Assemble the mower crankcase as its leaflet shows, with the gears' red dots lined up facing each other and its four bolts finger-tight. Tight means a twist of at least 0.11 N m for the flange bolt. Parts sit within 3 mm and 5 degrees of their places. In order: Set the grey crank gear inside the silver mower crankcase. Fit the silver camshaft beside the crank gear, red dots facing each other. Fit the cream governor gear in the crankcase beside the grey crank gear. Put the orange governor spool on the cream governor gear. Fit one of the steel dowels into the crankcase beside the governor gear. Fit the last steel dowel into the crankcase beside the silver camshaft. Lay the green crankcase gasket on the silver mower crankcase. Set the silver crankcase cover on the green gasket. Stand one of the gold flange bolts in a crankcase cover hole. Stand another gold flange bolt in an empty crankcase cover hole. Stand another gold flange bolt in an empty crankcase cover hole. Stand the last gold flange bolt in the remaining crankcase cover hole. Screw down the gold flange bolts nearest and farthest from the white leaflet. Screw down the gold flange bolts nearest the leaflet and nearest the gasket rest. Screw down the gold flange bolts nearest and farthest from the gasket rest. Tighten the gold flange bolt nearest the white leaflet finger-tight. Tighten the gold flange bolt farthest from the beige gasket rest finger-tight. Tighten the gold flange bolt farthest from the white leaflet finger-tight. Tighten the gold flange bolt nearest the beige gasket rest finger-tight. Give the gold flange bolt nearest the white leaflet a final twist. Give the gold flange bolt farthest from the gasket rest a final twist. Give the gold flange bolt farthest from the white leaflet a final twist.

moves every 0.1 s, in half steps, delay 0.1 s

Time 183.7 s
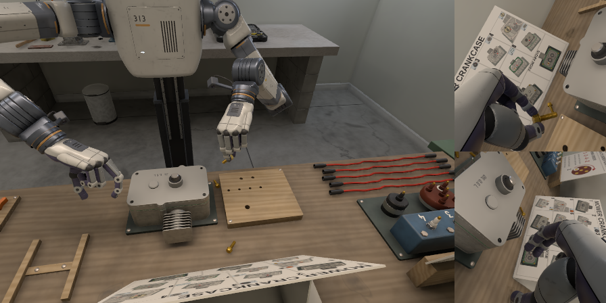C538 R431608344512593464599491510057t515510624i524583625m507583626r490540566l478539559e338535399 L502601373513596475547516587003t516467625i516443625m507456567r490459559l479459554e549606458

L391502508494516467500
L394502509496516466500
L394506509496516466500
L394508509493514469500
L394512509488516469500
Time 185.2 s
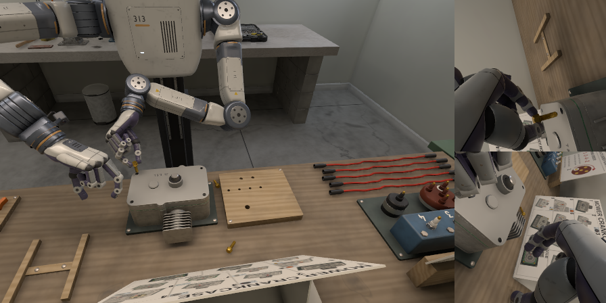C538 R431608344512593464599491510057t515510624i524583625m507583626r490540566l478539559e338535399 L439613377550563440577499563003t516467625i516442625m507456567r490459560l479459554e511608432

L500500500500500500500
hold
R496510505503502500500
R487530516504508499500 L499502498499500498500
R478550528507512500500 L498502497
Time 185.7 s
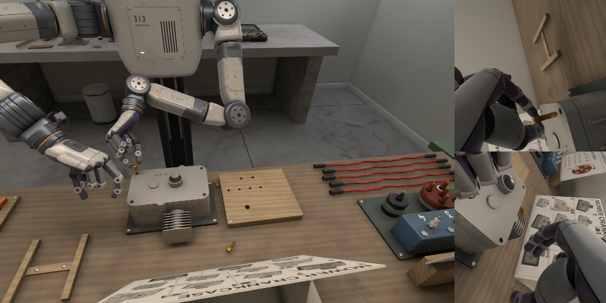C538 R430610345511593465599491507057t515510624i524583625m507583626r490540566l478539559e338536399 L439613377550562440577499563003t516467625i516442625m507456567r490459560l479459554e511608433

R473558534509514499500 L496502498
R471558532509514499500e490502507 L494502499499500498500
R471558532509514499500e490510510 L497502500
R478550528509512499500e487518509 Le498498494
R488530518e489516508
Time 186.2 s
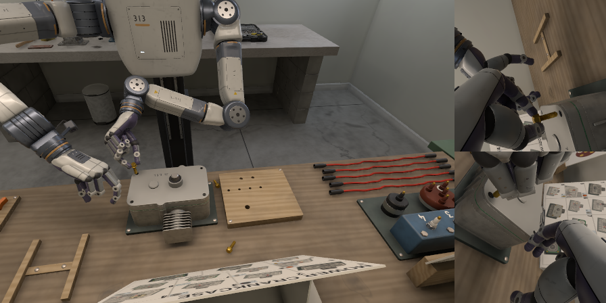C538 R423625354508596472599490495057t515510624i524583625m507583626r490540566l478539559e335539402 L439614377551561440577499563003t516467625i516442625m507456567r490459560l479459554e510609432

R495506503e495500503 L499496498500500500500
Re498500501
R500500500
hold
hold
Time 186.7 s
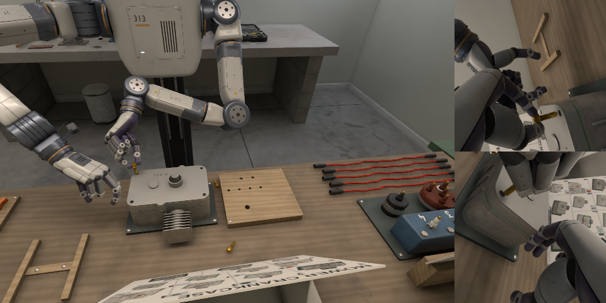C538 R423626354508596472599490494057t515510624i524583625m507583626r490540566l478539559e334539402 L439614377551561440577498563003t516467625i516442625m507456567r490459560l479459554e510607432

Lt501494498i500504499m500500501r500500501l500500501
L500502503
L501506504
L499510506
L500510503
L501510502
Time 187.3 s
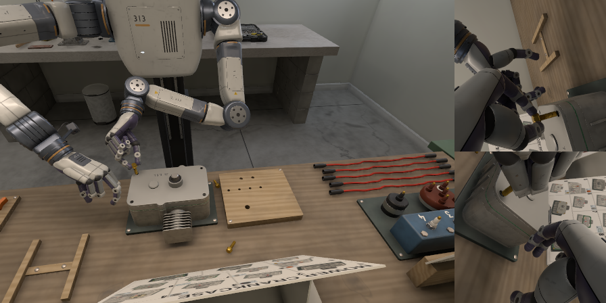C538 R423626354508596472599490494057t515510624i524583625m507583626r490540566l478539559e334539402 L439614378551561439577499563002t517466624i516442626m507456568r490459561l478460555e510608432

Rl500500501 L500506500t499496499
hold
Li501505498
hold
hold
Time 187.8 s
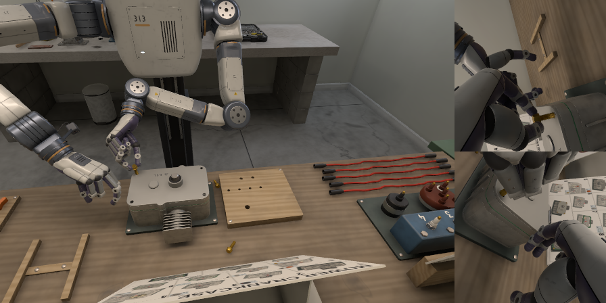C538 R423626354508596472599490494057t515510624i524583625m507583626r490540566l478539560e334539402 L438616378551561440577498563002t516466624i516442626m507456568r490459561l478459555e511608433

L500510500
L500520500
L501524502
L500518500
L500512500
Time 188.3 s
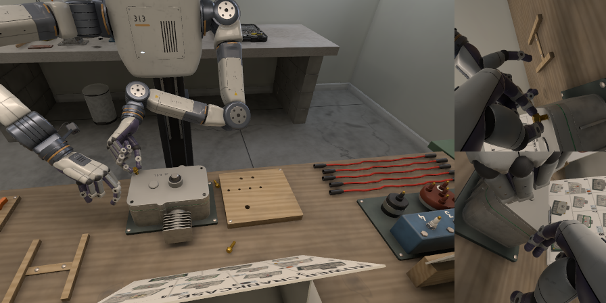C538 R423626354508596472599490494057t515510624i524583625m507583626r490540566l478539560e334539402 L438619378551561440577499563000t516464624i516444625m507456568r490459561l478459555e511609434

Li500502500
L502502499
hold
Lt501496499i501503499
Lt500497499i500502499
Lt500499500i500501500
Lt500501500i500499500
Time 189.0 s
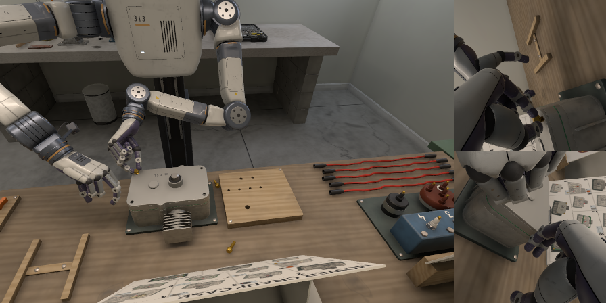C538 R423625355508596472599490494057t515510624i524583625m507583626r490540566l478539560e334539402 L438620378551561439577499563001t515466624i516444625m507456568r490459561l478459555e511609435

Lt500503500i500497500
Lt500506500i499492500m500500501r500500501l500500501
Lt500507500i498490500m500500502r500500502l500500502
Lt500504500i498490500r500501503
Li499496500m500500502r500501503l500500502
L497496502i500500501m499500502r500501503
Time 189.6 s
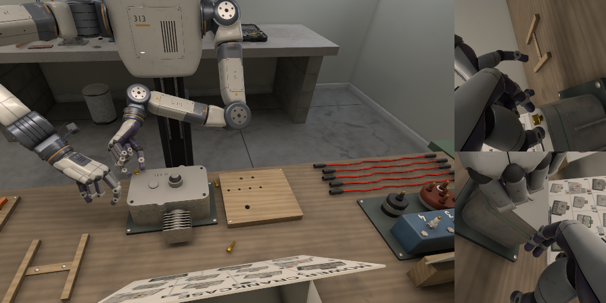C538 R423626354508596472599490494057t515510624i524583625m507583626r490540566l478539560e334539402 L439620378551561440577498563013t515473624i515433625m507456570r490460564l478460557e512609435

L496488505i500502500m499500502l500500501
L493476507m500500502l500501501
L489466512m500500502r500500501
L488466514m500500502
L491478509m500500502l501500501
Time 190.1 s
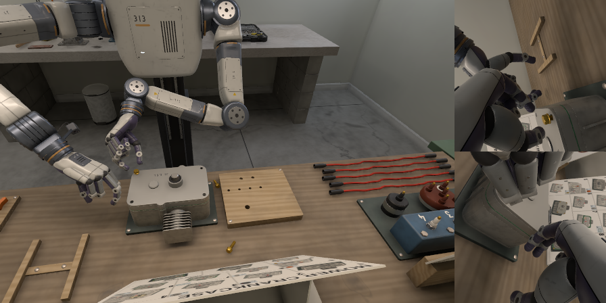C538 R423626354508596472599490494057t515510624i524583625m507583626r490540566l478539560e334539402 L437614380551561439577499563012t515473624i515434625m506456573r490460566l478460558e508609433

Ll501500501
hold
hold
R495496486503516498500e500494500 L507486510503506500500t500501500i500498500
R492492474504530495500e498492501 L514476520504516502500
R490488468504536492500 L528482522505526504500
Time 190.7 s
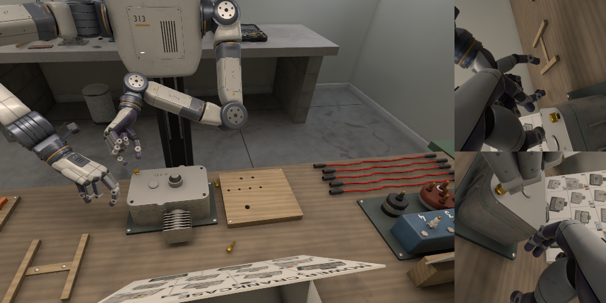C538 R422625352507596473598488484057t515510624i524583625m507583626r490540566l478539560e334538402 L437611382547563438580498559014t515473624i515433625m506456574r490460566l479460559e510608433

R491490470503538490500 L543498519508532504500
R489492466503540490500 L551508518512536506500
R487494468503540490500 L549510517513534508500e607476520
R486494466502538489500 L545510515515532507500
R486498466502538489500 L544508513517532507500
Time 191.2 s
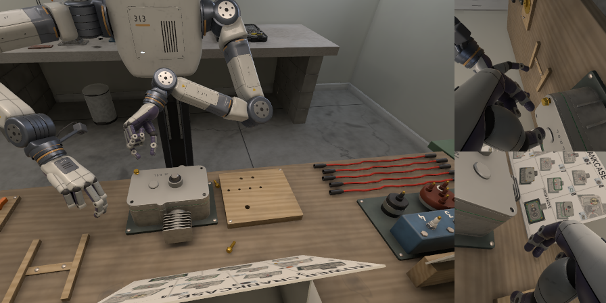C538 R419623344506596474586481453057t515510624i524583625m507583626r490540566l478539560e330548406 L448612386525570433594498534014t515474624i515433625m506456574r490460566l479460559e535604437

R486500466500538490500 L540508511521530509500
R489502466499538491500 L537508511524528510500
R490502468499538491500 L536510509526526509500
R489504471499536491500 L537510508526528509500
R493504480498524494500 L536512506523528508500
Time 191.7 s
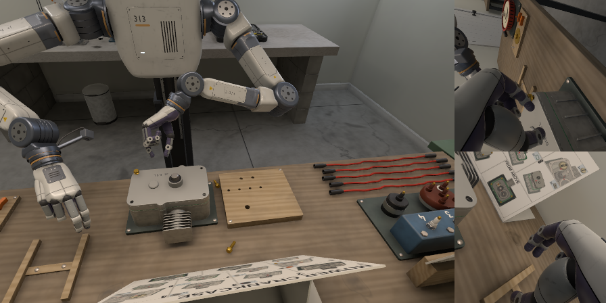C538 R416623336505596472564475428057t515510624i524583625m507583626r490540566l478539560e330558408 L456615390504584445600502509014t515474624i515433625m506456574r490460566l479460559e554592442

R497502492 L537514508519528509500
L538516512512528506500
L539518514504528502500
L542520515496530501500
L543524516490532497500
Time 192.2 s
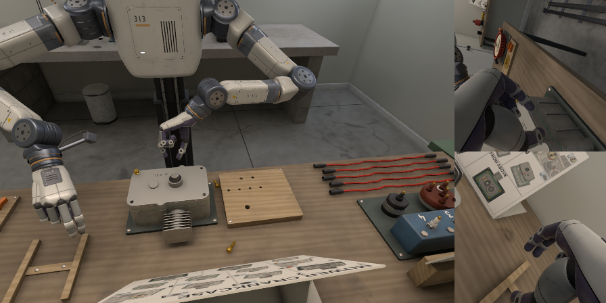C538 R415623335505596471561474425057t515510624i524583625m507583626r490540566l478539560e330560408 L465619393488587452599505484014t515474624i515432625m506456574r490460566l479460559e566582448

L546528517488532496500
L546528517488532496500
L549530517490534497500
L547530518495536496500
L548532516501536494500
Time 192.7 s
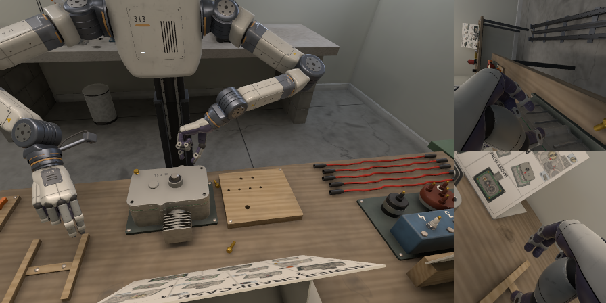C538 R415623335505596471561474425057t515510624i524583625m507583626r490540566l478539560e330560408 L477626398476583450590500456014t515474624i515433625m506456574r490460566l479460559e574575457

L546532514504536495500
L546532514507538495500
L544530513509536496500
L529520509506524498500
L511508502
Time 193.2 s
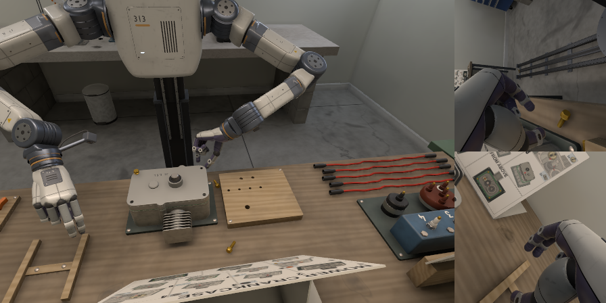C538 R415623335505596471561474425057t515510624i524583625m507583626r490540566l478539560e330560408 L487633401465586463574500432014t515474624i515433625m506456574r490460566l479460559e574575458

hold
hold
hold
hold
L500522507502486499500
L500546510502474499500
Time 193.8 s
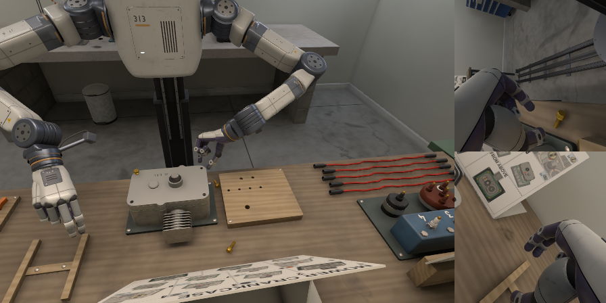C538 R415623335505596471561474425057t515510624i524583625m507583626r490540566l478539560e330560408 L487634401466586463574500432014t515474624i515433625m506456574r490460566l479460559e574575458

L500556510500476500500e502510520
L500548503497484500500
L498536497
L498526497500498500500
L498514497
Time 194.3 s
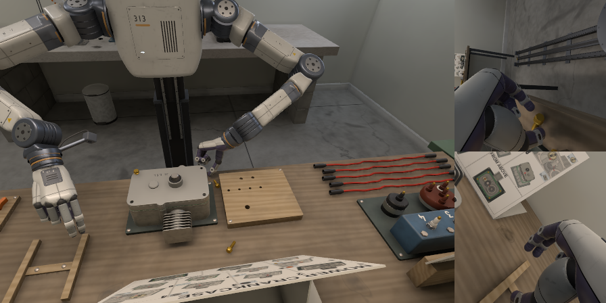C538 R415623335505596471561474425057t515510624i524583625m507583626r490540566l478539560e330560408 L487645402472586458583500444014t515474624i515432625m506456574r490460566l479460559e573578461

hold
hold
hold
Lt501495500i500503500
hold
Lt501495500i500504500
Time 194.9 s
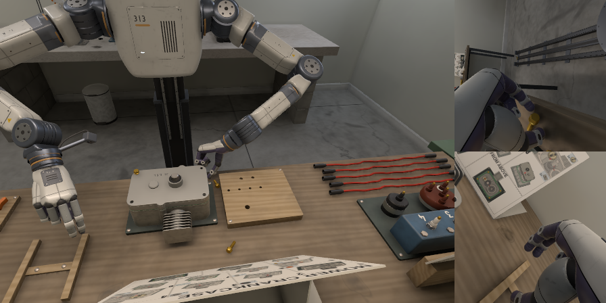C538 R415623335505596471561474425057t515510624i524583625m507583626r490540566l478539560e330560408 L487646402472586458583500444012t514472624i515433625m506456574r490460566l479460559e573579461

Lt501495500i501504500
Lt501495500i501504500
Lt501495500i501505500
Lt500495500i500505500
Lt500495500i500506500
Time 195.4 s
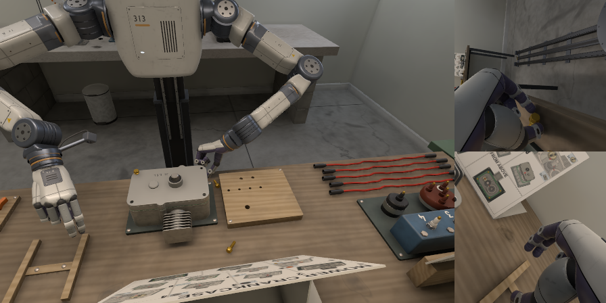C538 R415623335505596471561474425057t515510624i524583625m507583626r490540566l478539560e330560408 L487646402472586458583500444005t515466625i515436626m506456574r490460566l479460559e573579461

Lt500495500i501507500
Lt501498499i501504499
Lt501494498i502508497m500500499r500500498l500500499
Lt501492497i502510496m500500497r500500497l500500497
hold
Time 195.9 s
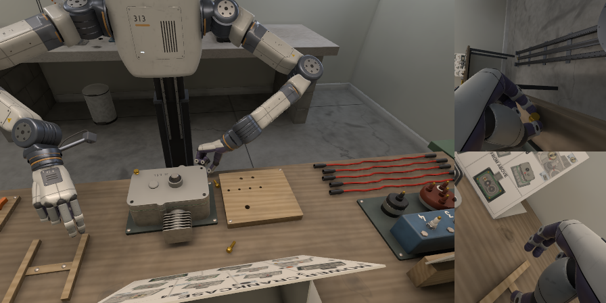C538 R415623335505596471561474425057t515510624i524583625m507583626r490540566l478539560e330560408 L487646402472586458583500444001t515463625i515438626m506456574r490460566l479460559e573579461

Lt500492497i501510497m500500497r500500497
Lm500500497r500500497l501499498
Lm500500497l501499498
L502500499t501492498m500500497r500500497l500499498
L502492499
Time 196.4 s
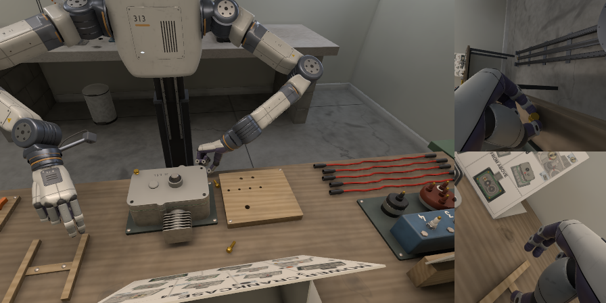C538 R415623335505596471561474425057t515510624i524583625m507583626r490540566l478539560e330560408 L487646402472586458583500444000t515463624i515439626m507456569r490460561l479459555e573579461

L502476499m500500497r500499497l500500498
L498450497502498499500t501494498i501506498m500500497
L497428495505496497500t501495499i501505499m500500499r499498500
L491410491509492496500l500500501
L488398486513488494500m500500502
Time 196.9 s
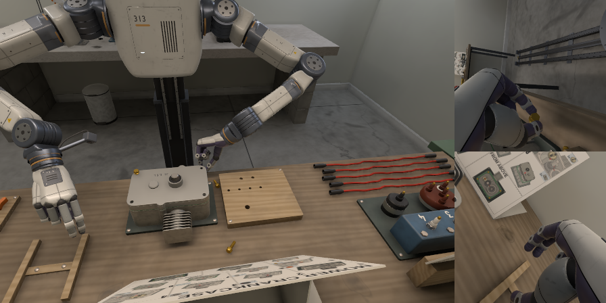C538 R415623335505596471561474425057t515510624i524583625m507583626r490540566l478539560e330560408 L487635401474588460584500446001t515464625i516439626m507456566r490459558l479459553e575574459

L486396483514486492500r500500501e502462464
L483400480514484492500e497464458
L479410478514482495500e495468457
L476420473515480497500
L471436466513478498500
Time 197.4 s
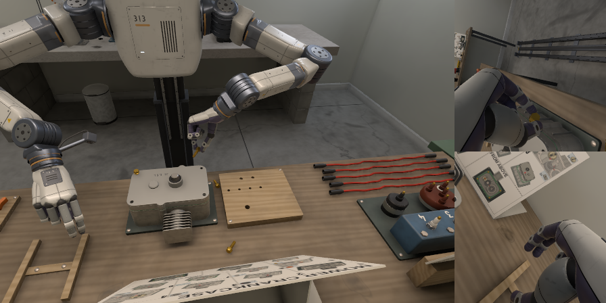C538 R415623335505596471561474425057t515510624i524583625m507583626r490540566l478539560e330560408 L483610397484593467591501458001t515464625i516439626m507456567r490458560l478459554e574566449

L466450458514474500500
L461468452514468502500
L458482447514466502500
L455492443515466504500
L455496443516466506500
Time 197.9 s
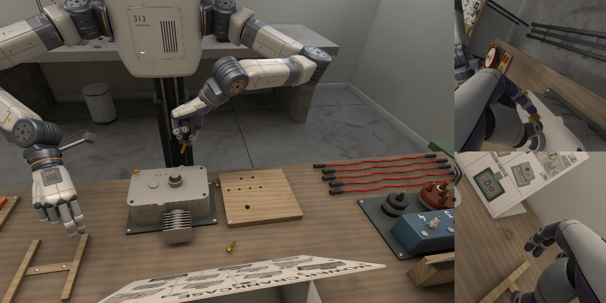C538 R415623335505596471561474425057t515510624i524583625m507583626r490540566l478539560e330560408 L474601386491597477598505483001t515464625i516439626m507456567r490458560l478459554e566565435

L458500447521468505500
L463500450523472506500t501493498i501507498
L467500457526474506500t501494498i500506498
L471500459528476505500
L474500462531480505500
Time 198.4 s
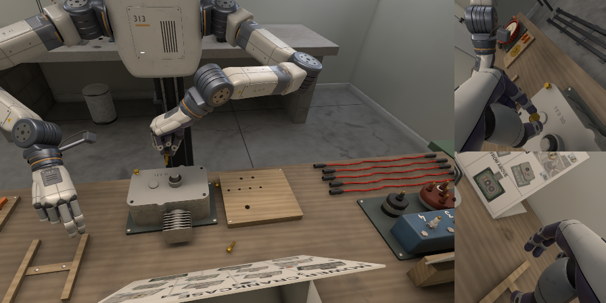C538 R415623335505596471561474425057t515510624i524583625m507583626r490540566l478539560e330560408 L464601374490599495599511510001t515463625i515440626m507456567r490458560l478459554e556566425

L478500464533482509500i501505499
L479500466533482509500e462502470
L480502468535482508500e463498472
L480502468535482508500
L480502468535482508500
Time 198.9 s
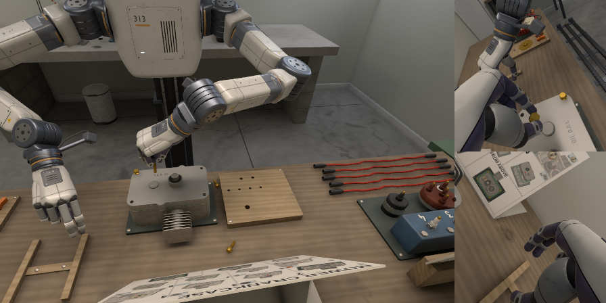C538 R415623335505596471561474425057t515510624i524583625m507583626r490540566l478539560e330560408 L458601366482596522595511529001t515463624i516439626m507456567r490458560l478459554e546566417

L480502468535484508500
L480502468535484508500
L480502468535482508500
L478504469536482509500
L478508469534482510500
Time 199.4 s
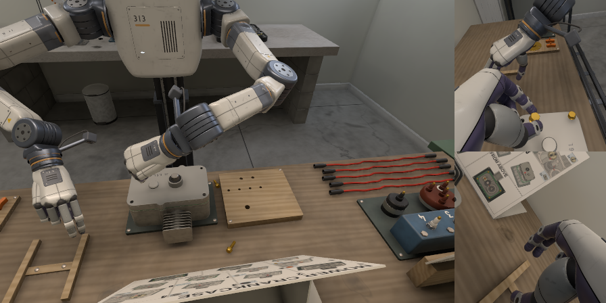C538 R415623335505596471561474425057t515510624i524583625m507583626r490540566l478539560e330560408 L452601359471583547589505546001t515463624i516439626m507456567r490458560l478459554e534568411

L477516467531480510500
L478528464528478512500
L477540467525478514500
L483552475517482510500
L491554487509490506500
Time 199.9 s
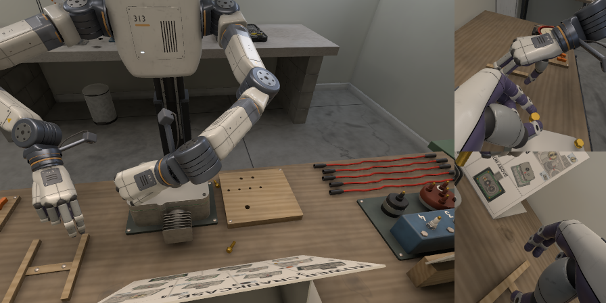C538 R415623335505596471561474425057t515510624i524583625m507583626r490540566l478539560e330560408 L446607351453565560579500561001t515463624i516439626m507456567r490458560l478459554e523574409

L497536495
hold
hold
hold
L502500499
L502502499
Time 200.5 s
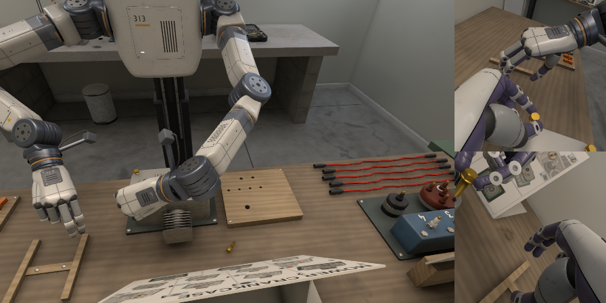C538 R415623335505596471561474425057t515510624i524583625m507583626r490540566l478539560e330560408 L445613350451563560577500563001t515463624i516439626m507456567r490458560l478459554e520576409

L503508500500500503500
L504514499499500506500
L504516499
L502514499e497500500
Lt501496499r500500501l501501501
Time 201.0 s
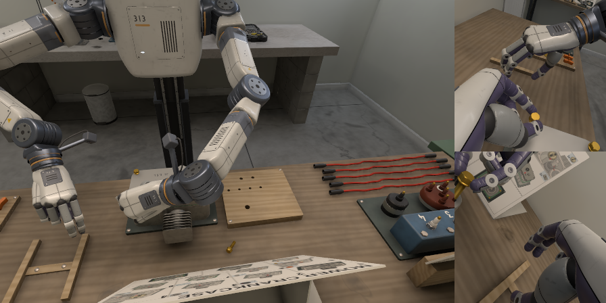C538 R415623335505596471561474425057t515510624i524583625m507583626r490540566l478539560e330560408 L446615350449562560577502563000t515462624i516440626m507456567r490459560l478459554e520577410

L500504500i500504499
hold
hold
L500512500t500496499i501504499
L500522500t499497499m500501501
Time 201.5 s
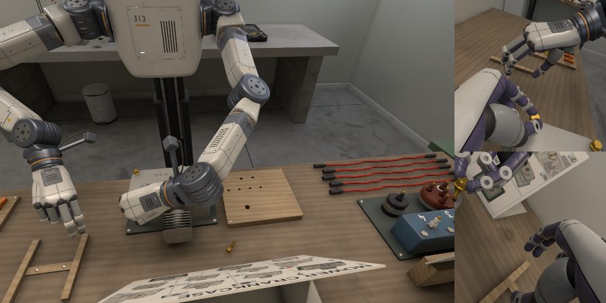C538 R415623335505596471561474425057t515510624i524583625m507583626r490540566l478539560e330560408 L446616350449562560577502563000t516461624i516442625m507456567r490459561l479460555e519577410

L498524501
L500516500t500497499
L500508500
hold
L500504500
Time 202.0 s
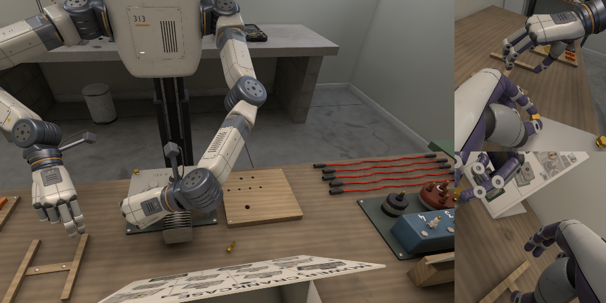C538 R415623335505596471561474425057t515510624i524583625m507583626r490540566l478539560e330560408 L446620350449562560577502563000t516462624i516441626m507457568r490459561l479460555e517578410

Lt500495499i500507498m500500499
Lt500494498i501508497r500500499l500499499
Lt500492498i501509497m500499498r500500498
L501502502t500491497i501510497m500499498l500499498
Li501510497m500500497r500499498
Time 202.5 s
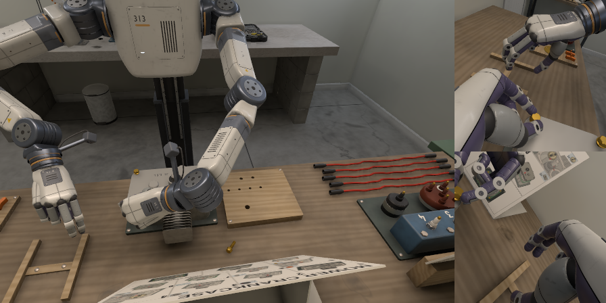C538 R415623335505596471561474425057t515510624i524583625m507583626r490540566l478539560e330560408 L446620350449562560577503563000t516463625i516440626m507456567r490459559l479459554e517578410

Lm500500497r500499498l500499498
L502502499
hold
hold
Lt500494498i501508498
Lt500498499i500503499
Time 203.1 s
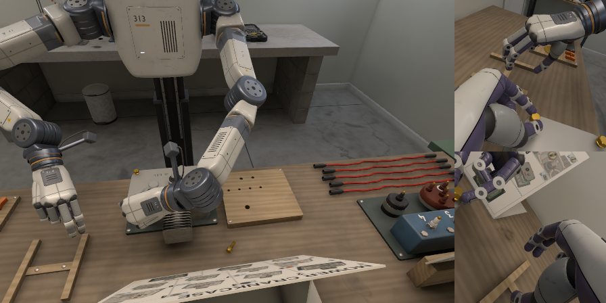C538 R415623335505596471561474425057t515510624i524583625m507583626r490540566l478539560e330560408 L446620350449562560577502563001t516464624i515439626m507456564r490458557l478458552e517578410

Lt500501500i500499500
Lt500503500i500497500
Lt500505500i500495500
L500500500t500509500i500494499m500500502r500501504l500500502
Lt500507500i500497499m499501507l500502505
Ll500501504
L500498500i500501500m500500503r500500502
